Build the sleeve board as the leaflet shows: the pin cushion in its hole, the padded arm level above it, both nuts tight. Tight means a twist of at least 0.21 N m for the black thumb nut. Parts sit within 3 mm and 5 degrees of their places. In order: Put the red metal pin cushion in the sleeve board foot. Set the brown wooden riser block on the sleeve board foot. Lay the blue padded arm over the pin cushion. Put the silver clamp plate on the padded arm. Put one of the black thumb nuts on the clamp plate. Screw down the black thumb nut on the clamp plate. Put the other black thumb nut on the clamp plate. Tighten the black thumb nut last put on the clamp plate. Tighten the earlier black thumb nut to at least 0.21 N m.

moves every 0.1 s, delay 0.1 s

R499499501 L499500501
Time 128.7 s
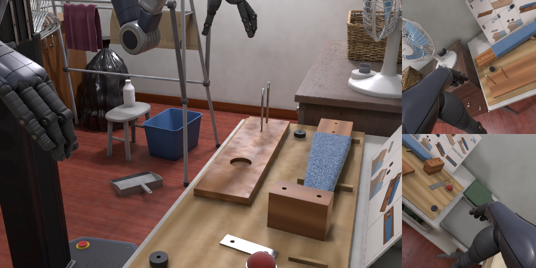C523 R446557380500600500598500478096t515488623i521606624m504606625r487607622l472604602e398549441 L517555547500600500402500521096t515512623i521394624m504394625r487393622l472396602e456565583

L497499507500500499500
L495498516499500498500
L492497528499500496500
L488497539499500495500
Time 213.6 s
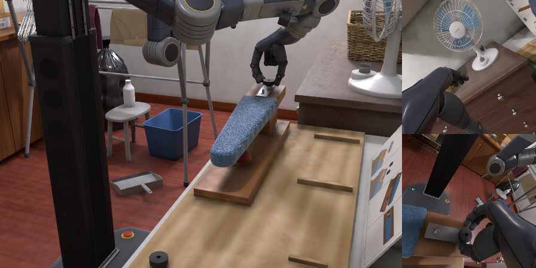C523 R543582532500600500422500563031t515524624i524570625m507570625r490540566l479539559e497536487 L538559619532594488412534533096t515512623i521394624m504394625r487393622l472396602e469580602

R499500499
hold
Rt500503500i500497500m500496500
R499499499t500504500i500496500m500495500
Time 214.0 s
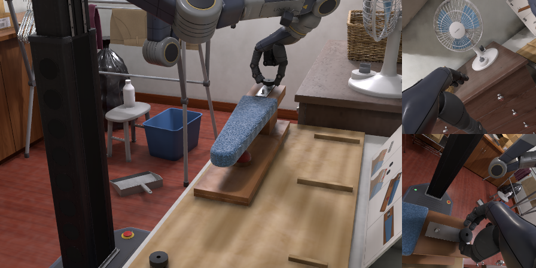C523 R543582532500600500422500562031t515524624i524570625m507570625r490540566l479539559e497535488 L538559618532594488412534533096t515512623i521394624m504394625r487393622l472396602e469580602

Rt500504500i500496500m500495500
Rt500499500i500496500m500495500
R498500499500501500500i500496500m500499500
Ri500496500
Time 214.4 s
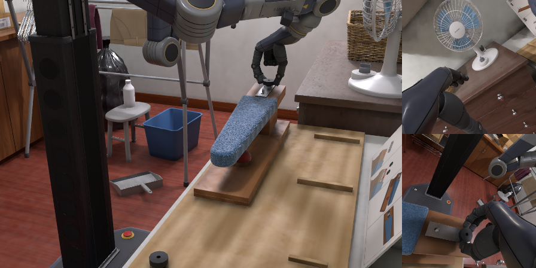C523 R543582531500600500422500562025t514526624i524566625m507565626r490540566l479539559e497535488 L538559618532594488412534533096t515512623i521394624m504394625r487393622l472396602e469580602

R499500499500505500500t501501500i499500500m500498499
R499500499500523500500t501505499i499499499m500496498e488511481
R499500499500544499500t501509498i499497499m500494498r500500497l501501498
R499500499500554499500t501509498i500496499
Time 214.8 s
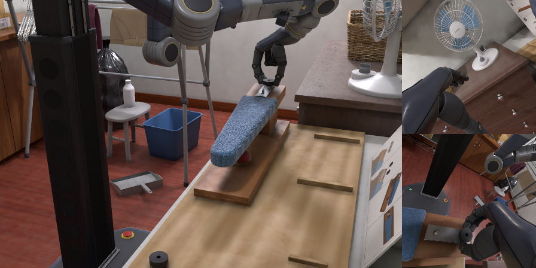C523 R543582532500600500432500574025t514525624i523565625m507564625r490540566l479539559e495538484 L538559619532594488412534533096t515512623i521394624m504394625r487393622l472396602e469580602

R499499499500556500500t501509498i500496499m499494498r500500497l501501497
R499499499501556500500t502509499i499495499m499493498r500500497
R499499499501556499500t502509498m499492497l500500498e459531488
R499499499500556499500r500500497l500500498
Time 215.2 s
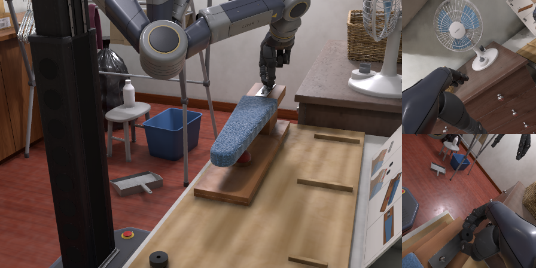C523 R543582531499600500517500599022t514527624i524564625m506565626r490540562l479540556e474556472 L538559618532594488412534533096t515512623i521394624m504394625r487393622l472396602e469580602

R499499499500556499500l500500498
R499499499500556499500r500501497l500501498
R499499499500556500500
R499499500500556500500r500501498l500501498
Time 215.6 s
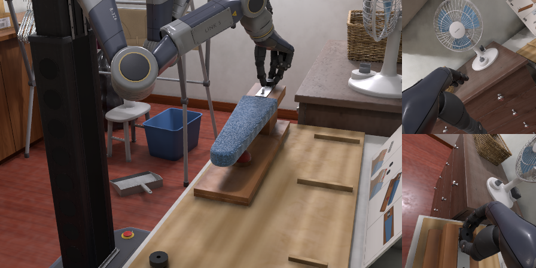C523 R543582531499600500584500554022t515527624i523564625m506565626r490541559l479540553e464566477 L538559618532594488412534533096t515512623i521394624m504394625r487393622l472396602e469580602

R499499499499556499500
R498498499499556499500r500501498l500501498e518499525
R498498499499556500500
R499498499499556500500
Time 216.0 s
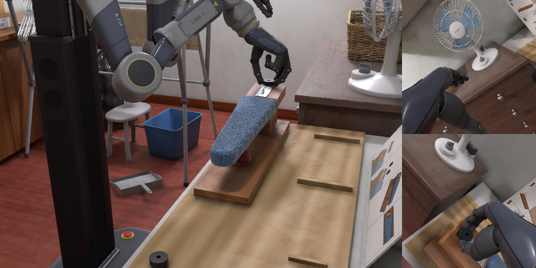C523 R543583531500600501599500484022t515527624i523564625m506565625r490541557l478541552e467567485 L538559618532594488412534533096t515512623i521394624m504394625r487393622l472396602e469580602

R498498500499552500500t500507499i500496499m500493498r499502499
R498498500499532499500t499506499i500497499m500494498
R498498500499511500500
R497498500500502500500t501507498
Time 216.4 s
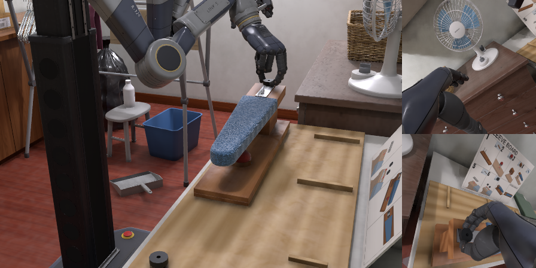C523 R543582531500600500566500425023t514527624i524564625m507565626r490543556l478542551e477563498 L538559618532594488412534533096t515512623i521394624m504394625r487393622l472396602e469580602

hold
Rt501508498m499493497
Rt501506499m499494498
R498499500500499500500t500502500i500499500m500498500
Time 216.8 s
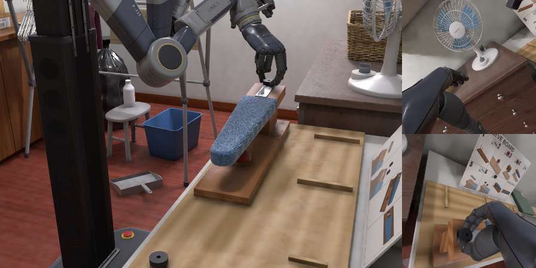C523 R543582531500600500564500423023t514527624i524564625m506565626r490543556l478542551e478563498 L538559618532594488412534533096t515512623i521394624m504394625r487393622l472396602e468580602

R498499499500495500500t500499500i500501500m500501500
R498499499500476501500t500498500i500502500m500502500e489505481
R498500500500455501500t500497500i500503500m500503500
R498500499500446500500t500497500i500503500m500503500
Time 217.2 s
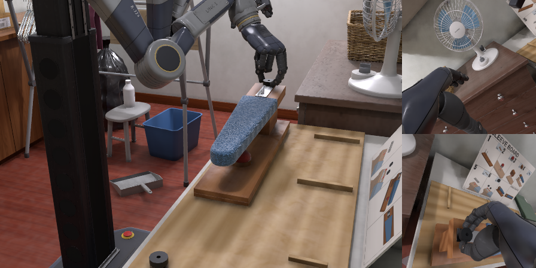C523 R543582531500600500575500434026t515525624i524566625m506566626r490543556l478542551e476564495 L538559619532594488412534533096t515512623i521394624m504394625r487393622l472396602e468580602

R499500499501444500500t500498500e472508468
R499499500501444500500t499500500
R499499500501444500500t500501500i500502500m500502500r500499502l500499501
R499499501501444499500m500502499r501496504l501497503
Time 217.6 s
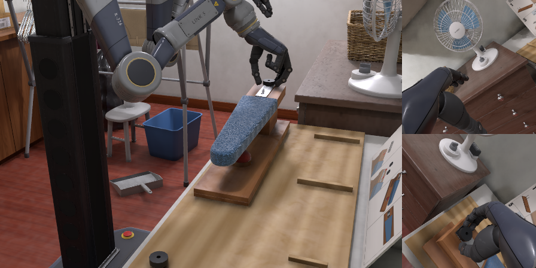C523 R542582531499600499598501520031t514523624i524569625m506569626r490543556l478542551e464567479 L538559618532594488412534533096t515512623i521394624m504394625r487393622l472396602e469580602

R500499500501444499500t501500500m500501499r500499505l500499504
R500499499501444500500r500499503l500499503
R500499499501445501500r500501505l500501504
R499499500501445501500l501499504
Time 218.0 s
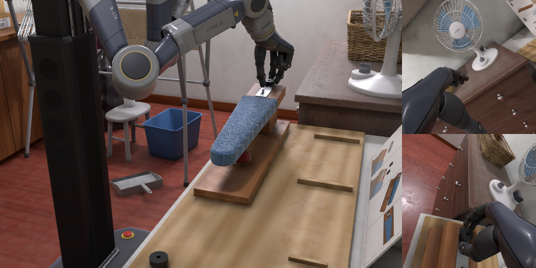C523 R542583531500600499560501580032t515524624i524570626m506570625r490541560l478540555e468561473 L538559618532594488412534533096t515512623i521394624m504394625r487393622l472396602e469580602

R499499501501444500500l501499504
R499499501501444500500r500500502
R500498500501444500500
R500498500501445500500r500499501e540461529
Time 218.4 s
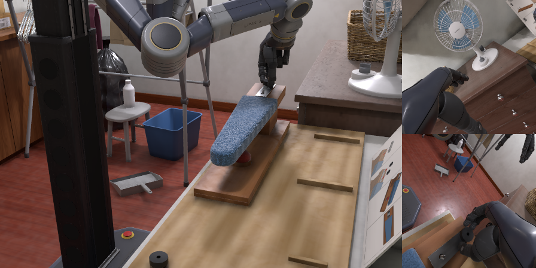C523 R542583531500600499481501598032t515523624i524570626m506570625r490541564l479539559e484548475 L538559618532594488412534533096t515512623i521394624m504394625r487393622l472396602e469580602

R499499501500449500500r500499501
R499499500500468500500
R499499500500488500500
hold
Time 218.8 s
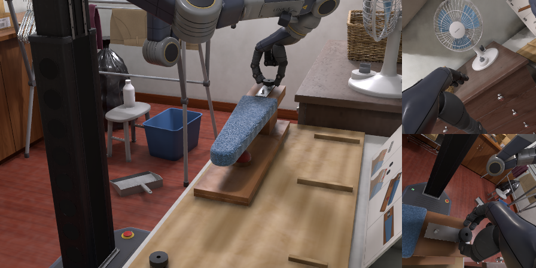C523 R543582532500600500423500563032t515523624i524570626m506570625r490540566l479539559e497534487 L538559619532594488412534533096t515512623i521394624m504394625r487393622l472396602e468580602

hold
hold
hold
hold
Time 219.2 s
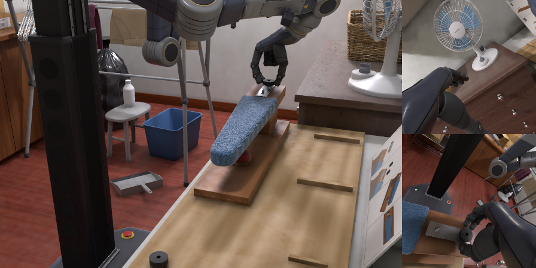C523 R543582531500600500421500562032t515523624i524570626m506570625r490540566l479539559e498534487 L538559618532594488412534533096t515512623i521394624m504394625r487393622l472396602e469580602

R498500500
hold
hold
hold
Rt500504500i500494500m500495500
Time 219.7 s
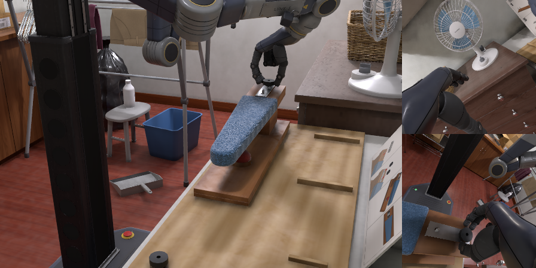C523 R543582531500600500422500562032t515523624i524570626m506570625r490540566l479539559e498534487 L538559618532594488412534533096t515512623i521394624m504394625r487393622l472396602e469580602

R499499499500501500500
Rt500504500i500494500m500495500
Rt500499500i500494500m500495500
Rt500501500i499498500m500499500
R499500500500505500500t501507499i499497499m500498499r500500499l500500499
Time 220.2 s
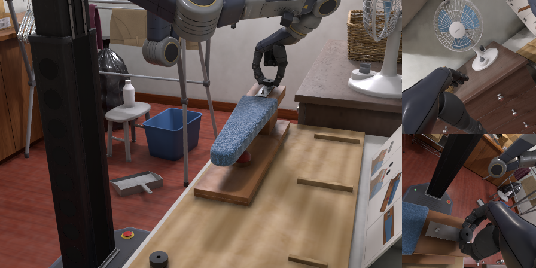C523 R543582531500600500422500563025t515526624i524565626m506566626r490540566l479539559e498534487 L538559618532594488412534533096t515512623i521394624m504394625r487393622l472396602e469580602

R499500499500524500500t501512497i499496498m500497498r500500497l501500497
R499500499500544499500t501512497i499495498m500495498
R498500499500553499500t502512497i499493498m500494498r500500497l501501497e464533466
R498500500500555500500t502508499i499494499m500495499r500500497l501500497
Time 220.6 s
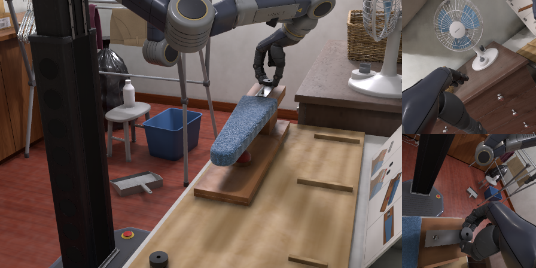C523 R543583531500600499448500585022t514527624i524564625m507565625r490540563l479539557e492541480 L538559618532594488412534533096t515512623i521394624m504394625r487393622l472396602e469580602

R499500500500556500500l500500498
R499499500500556499500t503510498m499494498r500500497l500500498
R499500500500555499500t503511497i499494498r500500497l500500498e464527495
R499500500501555500500t503512497m499493497l500501498
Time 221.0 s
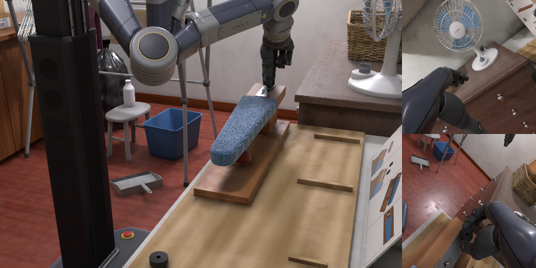C523 R543582531500600499528501596022t514527624i524564626m507565626r490540560l479539554e474555471 L538559618532594488412534533096t515512623i521394624m504394625r487393622l472396602e469580602

R499499500501555500500r500501498l500501498
R499499500500556500500t503511497
R499499500499556500500m500494498r499501499l500501499
R499499500499555500500
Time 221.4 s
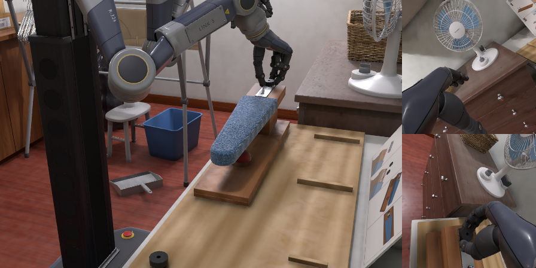C523 R543583531499600501594500535022t514528624i525564625m506565625r491541557l479540552e464566479 L538559618532594488412534533096t515512623i521394624m504394625r487393622l472396602e469580602

R499499500499555500500r499501499l500501499
R499499500499556500500e527494529
R499499499499556500500
R499498500499552500500r500502499
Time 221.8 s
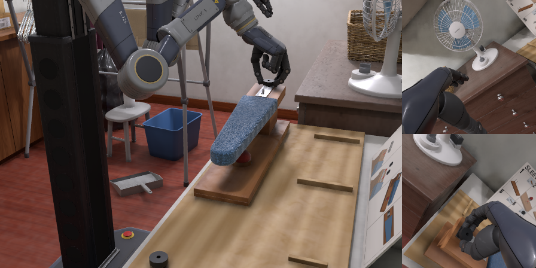C523 R543583531500600501593501464022t515528624i525564625m506565625r490542557l478541551e470566488 L538559618532594488412534533096t515512623i521394624m504394625r487393622l472396602e468580602

R499498500499533500500t502510498m500495498
R498498500499512500500t502508499i498495499
Rm500495498
R498499499500500500500t502508498
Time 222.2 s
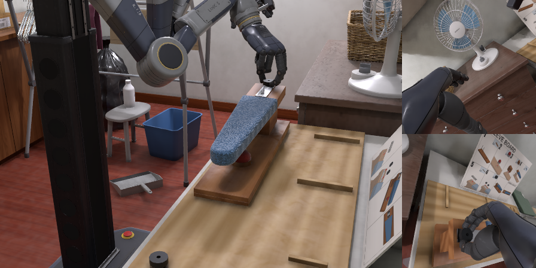C523 R543583531500600500564500424022t515527624i524563625m506565625r490543556l478541551e478563497 L538559618532594488412534533096t515512623i521394624m504394625r487393622l472396602e468580602

Rt501507499i499496499m500496499
Rt500502500i500499500m500499500
R498499500500496500500t500499500i500501500m500501500
R499500499500476500500t500498500i500502500m500502500e490505481
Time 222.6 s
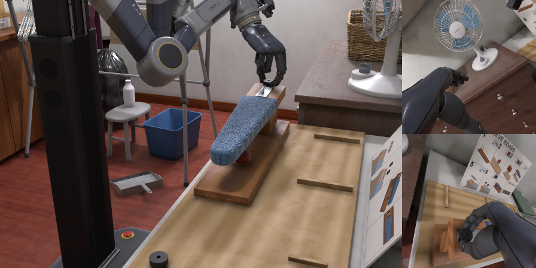C523 R543583531500600500564500424023t515527625i524564626m507566626r490543556l478541551e478563498 L538559618532594488412534533096t515512623i521394624m504394625r487393622l472396602e468580602

R499500499500456500500t500497500i500503500m500503500
R498500499500446500500t499496500i500504500m500504500
R498499500500444500500e472506468
R498499500500444500500t500499499i500503499r500498503l500499503
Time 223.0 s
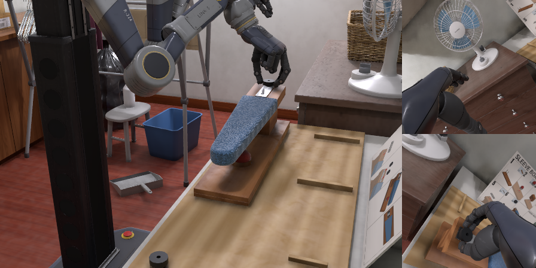C523 R543583531499600500598501478031t515523625i524568626m507570626r490543556l478541551e468566484 L538559618532594488412534533096t515512623i521394624m504394625r487393622l472396602e469580602

R499499500501444500500r500499503
R500499500501444500500t500501500r500498506l501498506
R500499499501444500500r500499504l501499503
R499499499501444500500m500500499
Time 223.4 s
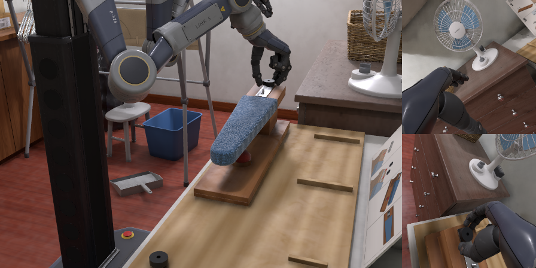C523 R542583531499600499587501549033t515523624i524570625m507571626r490542559l478540554e465564475 L538559618532594488412534533096t515512623i521394624m504394625r487393622l472396602e468580602

R499500500501444500500r500500502l500500502
R500499500501444500500r500500502l500499502
R500498500501444501500r500500502l501499502
R499498501501445501500r500500502l501500502
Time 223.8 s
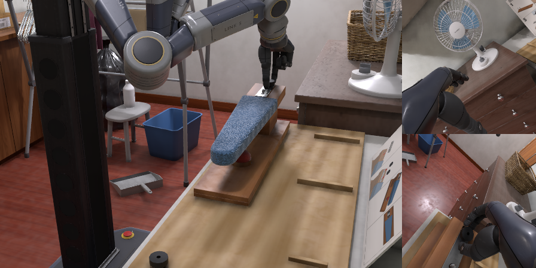C523 R542583531500600499522501598032t515523625i524571625m506571625r490541563l478539557e476553471 L538559618532594488412534533096t515512623i521394624m504394625r487393622l472396602e468580602

R499499501501445500500
R499499500501444500500e540463531
R499499500500448500500r500499501
R500498500500468500500
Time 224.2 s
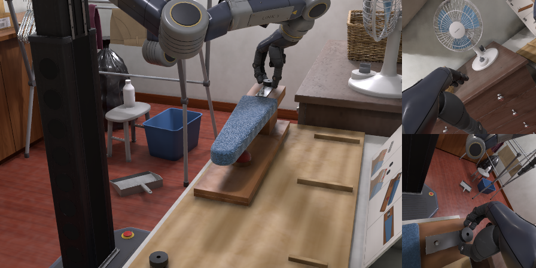C523 R543583531500600500435500576032t515523625i524571625m506571625r490541565l479539559e496535484 L538559618532594488412534533096t515512623i521394624m504394625r487393622l472396602e469580602

hold
hold
R498500499500500500500
hold
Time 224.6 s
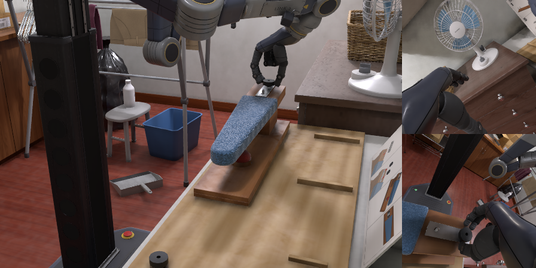C523 R543582531500600500422500562032t515523625i524571625m506571625r490540566l479539559e498534487 L538559618532594488412534533096t515512623i521394624m504394625r487393622l472396602e469580602

hold
Rt500505500i500497500m500497500
R499499499500501499500t500506500i500496500m500496500
Ri500496500m500496500
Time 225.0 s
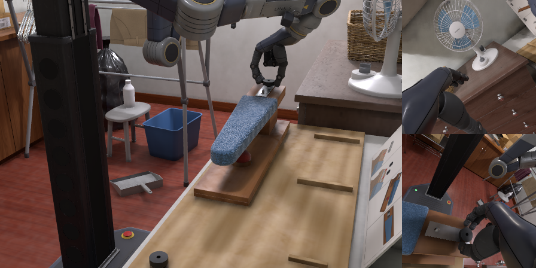C523 R543583532499600500422500562031t515524625i524570625m506570625r490540566l479539559e498534487 L538559618532594488412534533096t515512623i521394624m504394625r487393622l472396602e469580602

R498499499500501500500t500500499i500496500m500496500
Ri500496500m500496500
R498500500500504500500i500495500m500501500
R499500500500523500500t501503500i499500500m499500500
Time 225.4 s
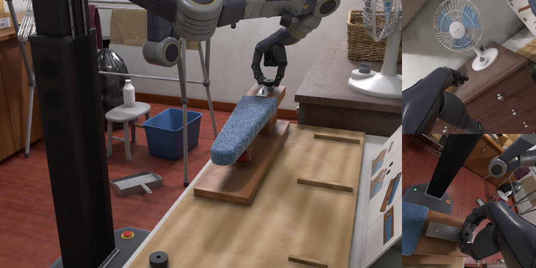C523 R543582531500600500422500563025t515525624i524565625m506566625r490540566l479539559e498534486 L538559618532594488412534533096t515512623i521394624m504394625r487393622l472396602e469580602

R499500499500544500500t501508499i499499499m500498499r500500499l500500499e474525468
R499500499500554499500t501512498i499497499m500495499r500500497l500500497
R498499499500555499500t501509498
R498499500501556500500t501507498r500500497
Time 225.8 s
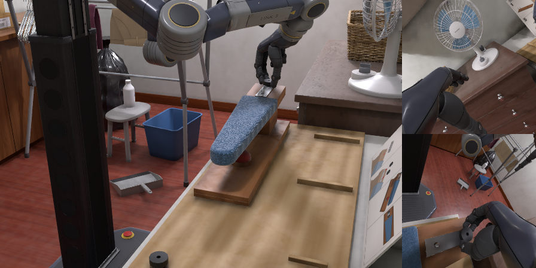C523 R543583531500600499466501594023t514528624i524565625m506566625r490540565l479539558e488543476 L538559618532594488412534533096t515512623i521394624m504394625r487393622l472396602e469580602

R499499500501556500500m500495498r500500497l501501498e461529486
R499499500500555500500t502508499m500494498l501501498
R499499500500555499500t502509498i499495498r500500497l501501498
R499499500500555499500t502510498m499494498l500500498
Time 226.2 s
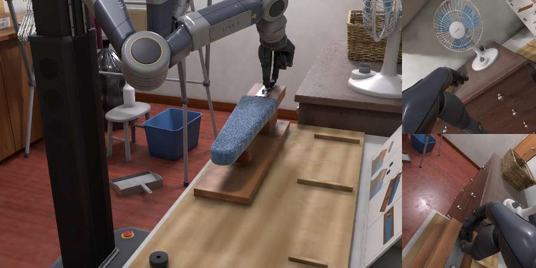C523 R543583531499600500547501588023t514528624i524565625m507566625r490540561l479540555e471556469 L538559618532594488412534533096t515512623i521394624m504394625r487393622l472396602e469580602

R499499500500556500500r500501497l500500498
R499498500500556500500l500500498
R499498500500556500500
R499498500499556500500r500501498l500501499e520500528
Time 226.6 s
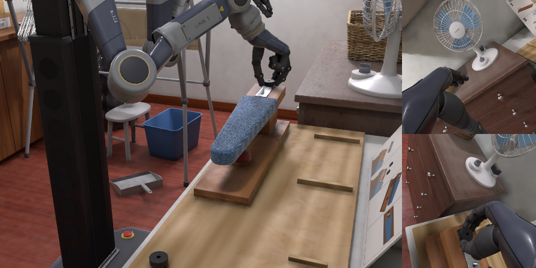C523 R543583531500600501599500515022t514528624i524565625m506566625r490541558l479540552e466566480 L538559618532594488412534533096t515512623i521394624m504394625r487393622l472396602e469580602

R499498500499556500500
R499498500499556500500
R499498500499552500500r499501499l500501499e531487534
R499498500499532500500
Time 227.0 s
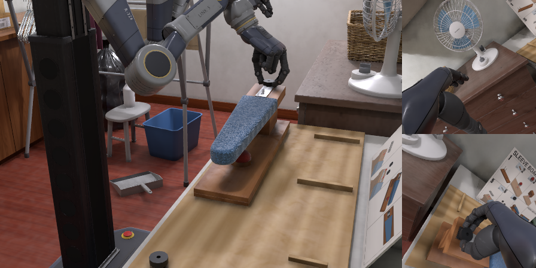C523 R543583531500600501584501445022t514528624i524565625m506566625r490542556l478541552e474564491 L538559618532594488412534533096t515512623i521394624m504394625r487393622l472396602e469580602

R499498500499512500500
Rt503506499i499497500m500495498r500501500
R498498499
Rt502504499i499498499m500496498
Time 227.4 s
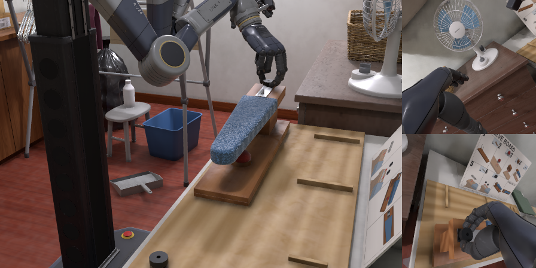C523 R543583531500600500564500423022t514528624i524565625m506566625r490542556l478542551e479562496 L538559618532594488412534533096t515512623i521394624m504394625r487393622l472396602e469580602

R499499500500499500500t500502499i500499499m500499499
R499499500500495500500t499500499i500500499m500501500r500499500
R498499499500476500500t499499500i500502500m500503500
R498499499500456500500t499497500i500503500m500504500
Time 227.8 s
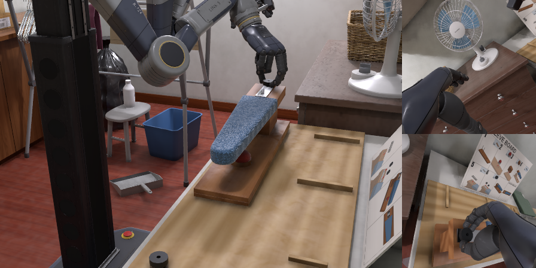C523 R543583531500600500567500425024t514527624i524565625m506567625r490543556l478542551e479562496 L538559618532594488412534533096t515512623i521394624m504394625r487393622l472396602e469580602

R498500499500447500500i500503500e472509465
R499500499500445500500
R499500500501444500500t501499500i500501500r500500503l500499503
R498500500501444500500i500501500r500499504
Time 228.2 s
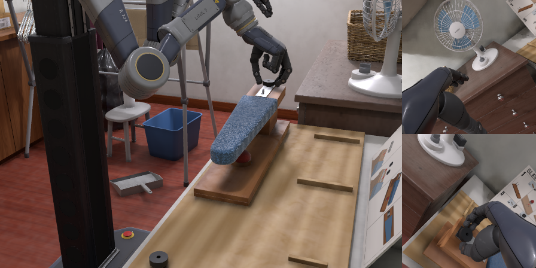C523 R543583531500600499599500488031t514524624i524569625m506570625r490542556l478542551e468565482 L538559618532594488412534533096t515512623i521394624m504394625r487393622l472396602e469580602

R499499500501444500500r500499507l501498506e497487472
R499499500501444500500l500499503
R499499499501444500500m501500500r500499504l500500503
R499499499501444500500r500500502l500500502
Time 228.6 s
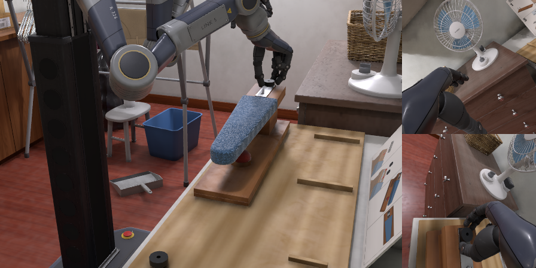C523 R542583531499600499575501566031t515524624i524569625m506570625r490541563l478540556e467561471 L538559618532594488412534533096t515512623i521394624m504394625r487393622l472396602e469580602

R500499500501444500500i500501501r500500502
R500499501501444501500r500500502
R499499501501444501500l501500501
R499498501501445500500
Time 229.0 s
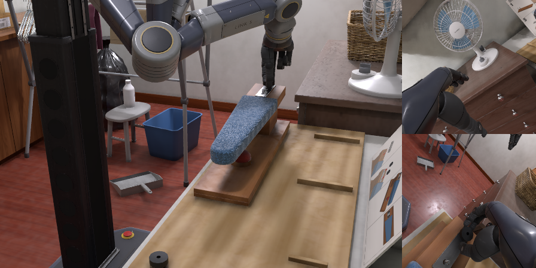C523 R543583531500600499501501600032t515524624i524570626m507570625r490540565l478540558e480549471 L538559618532594488412534533096t515512623i521394624m504394625r487393622l472396602e468580602

R499499500500445500500
R499499500500448500500l500499501
R499498500500468500500
R499498500500489500500
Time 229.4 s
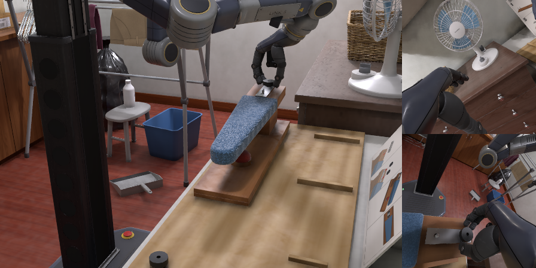C523 R543583531500600500428500570032t515523624i524570626m507570625r490540566l479540559e496535484 L538559618532594488412534533096t515512623i521394624m504394625r487393622l472396602e468580602

R498500499500498500500
hold
hold
Rt500504500i500494500m500496500e501497499
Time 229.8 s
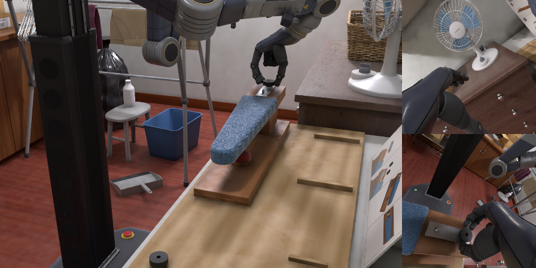C523 R543583531500600500422500562032t515523624i524570626m507570625r490540566l478539560e498534487 L538559618532594488412534533096t515512623i521394624m504394625r487393622l472396602e468580602

R499500499m500495500
R499500499500501500500t500504500i500493499m500495500
Rt500499500i500493499m500495500
R498499499500501500500t501501500i500498500m500499500
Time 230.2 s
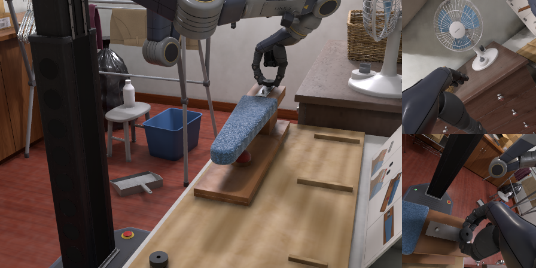C523 R543583531499600500422500562025t515526624i524565626m507566625r490540566l478539560e498533486 L538559618532594488412534533096t515512623i521394624m504394625r487393622l472396602e469580602

R498499499500505499500t501506499i499497499m499498499r500500499l500500499
R499500499500524499500t501512497i499496498m499497498r500500497l501500497
R499500499500544500500t501513497i499495498m500495498
R499500499500553500500r500500497l501501497e465530465
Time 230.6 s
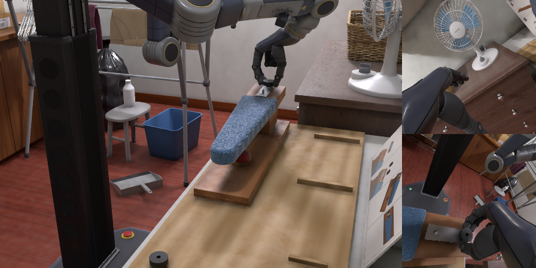C523 R543583531500600500433500574023t514527624i524564625m506565625r490540565l479539558e495536482 L538559619532594488412534533096t515512623i521394624m504394625r487393622l472396602e469580602

R499500500500555500500i499494499m500494498r500500497l501501497
R499499500500555500500t502510498r500500497
R499499500500556499500r500500497l500500498
R499500500500556499500t503510498r500500497l500500498e464527492
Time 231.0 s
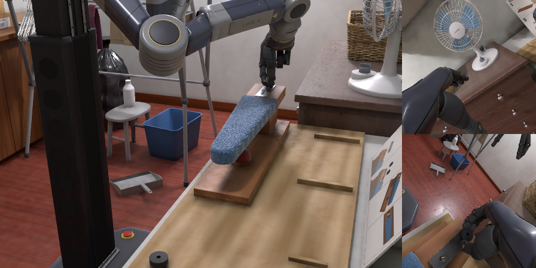C523 R543583531499600499517501598022t514528624i524564626m506566625r490540561l479540554e475553469 L538559618532594488412534533096t515512623i521394624m504394625r487393622l472396602e469580602

R499500500501555499500
R499499500501555500500r500501498l500501498
R499499500500556500500
R499499500499556500500
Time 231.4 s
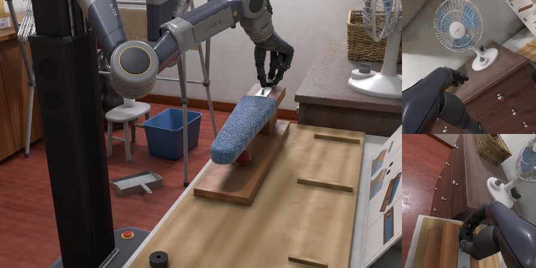C523 R543583531500600501584500554022t514528624i524564626m506566625r490540558l479540552e465563473 L538559618532594488412534533096t515512623i521394624m504394625r487393622l472396602e469580602

R499499500499555500500r499501499l500501499
R499499500499555500500e519501529
R499499499499556500500
R499499499499556500500r500501499
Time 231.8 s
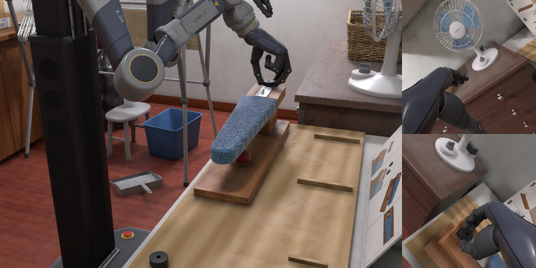C523 R543583531500600501599500484022t514528624i524564626m506566625r490541557l478541551e469565482 L538559618532594488412534533096t515512623i521394624m504394625r487393622l472396602e469580602

R499499500499552500500e530488535
R498498500499533500500
R498498500499512500500
R498499499500502500500
